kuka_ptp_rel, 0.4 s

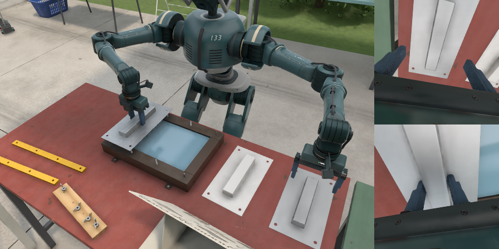R joints 96 33 -95 96 -86 88 -115, 474 -121 98, 0 0 -100, 4 100 0, 41. L joints 93 67 -87 60 88 -95 -8, 484 565 123, 1 0 -100, -2 -100 0, 110. Torso joints 317. Base. Camera 1119 521 842, -63 -40 -66, -49 87 -5

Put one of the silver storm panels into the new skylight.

R: PTP_REL {A1 -0.96, A2 -0.25, A3 -0.47, A4 -0.35, A5 -0.77, A6 -0.68, A7 -0.11}
R: GRIP(31.3)
